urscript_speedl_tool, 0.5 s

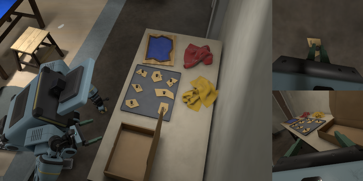R -261 1249 632, 86 21 46, 48 -4 -88, 110. L -384 2153 1298, 17 98 6, 24 2 -97, 15. Base. Camera 2180, -3 82 58, 100 3 0

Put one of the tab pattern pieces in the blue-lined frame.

speedl(in_tool([0.000, 0.000, 0.000, 0.00, 0.00, 0.00]), a=5) # right
rq_move(0) # right
speedl(in_tool([0.015, -0.008, -0.147, -0.01, -0.01, -0.05]), a=5) # left
rq_move(226) # left
set_base([0.000, 0.000, 0.000])
